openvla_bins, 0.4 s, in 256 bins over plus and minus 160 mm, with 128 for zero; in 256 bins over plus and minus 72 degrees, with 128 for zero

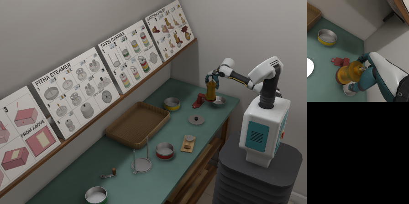R 406 -119 2397, 4 82 58, -62 -44 66, 77, tips 15 1 125, 24 93 126, 7 93 126, -10 40 63, -22 40 57. Base. Camera 1457, 0 -82 -57

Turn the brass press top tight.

128 128 129 127 80 93 205 128 128 128 128 128 128 128 128 128 128 128 130 129 128 129 128 128 128
